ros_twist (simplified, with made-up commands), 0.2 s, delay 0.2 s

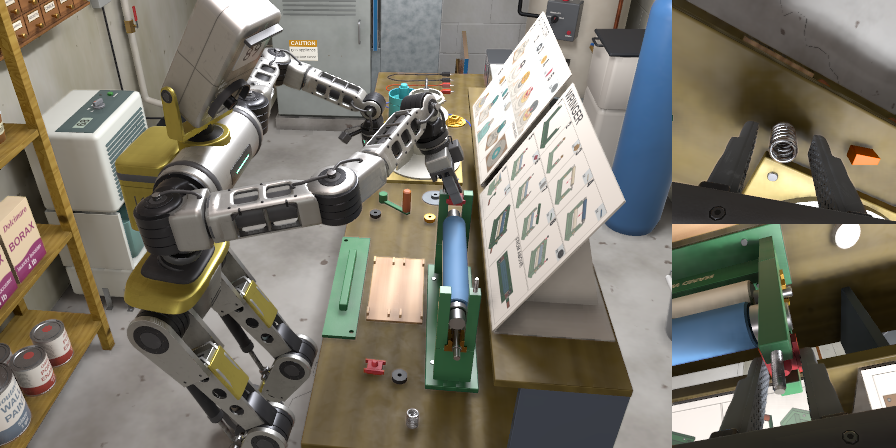R 534 128 225, 41 3 -91, -8 100 0, 28. L 290 521 26, 0 0 -100, -33 95 0, 44. Base. Camera 551 -1046 949, -19 80 -57, 98 21 -3

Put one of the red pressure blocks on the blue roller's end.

right_twist: {linear: {x: -0.001, y: 0.002, z: -0.025}, angular: {x: 0.00, y: 0.00, z: 0.00}}
right_gripper: {position: 0.025}
left_twist: {linear: {x: 0.000, y: 0.000, z: 0.000}, angular: {x: 0.00, y: 0.00, z: 0.00}}
left_gripper: {position: 0.044}
cmd_vel: {linear: {x: 0.000, y: 0.000}, angular: {z: 0.00}}
